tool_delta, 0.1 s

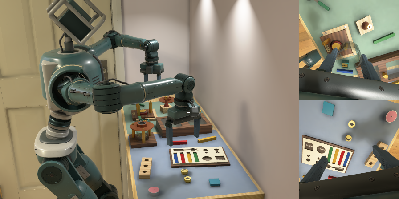R 105 587 1240, -1 100 1, -84 0 -54, 110. L -2 574 1841, 1 100 0, 92 -1 -40, 55. Base. Camera 1594, -1 33 94, 100 3 0

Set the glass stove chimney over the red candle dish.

R500500500500500500500 L469462521501499501497 B500500500
